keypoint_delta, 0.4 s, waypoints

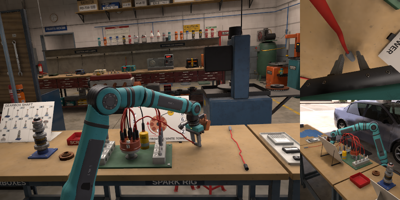R 238 571 1269, 11 99 7, -53 0 85, 38. Base. Camera 598, -2 22 97, 100 7 0

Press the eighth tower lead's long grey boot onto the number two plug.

R500500500481500532521500468 B500500500
